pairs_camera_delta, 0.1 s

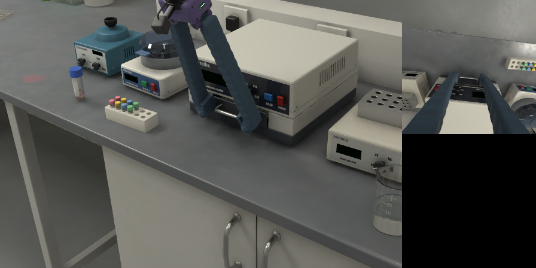R 55 -46 1196, 29 65 71, -76 -29 58, 90. Camera 621, -5 -86 -50

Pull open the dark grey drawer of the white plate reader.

position x=+1 y=+0 z=+0 rotation rx=+0.1 ry=+0.3 rz=+0.2 grip=-20
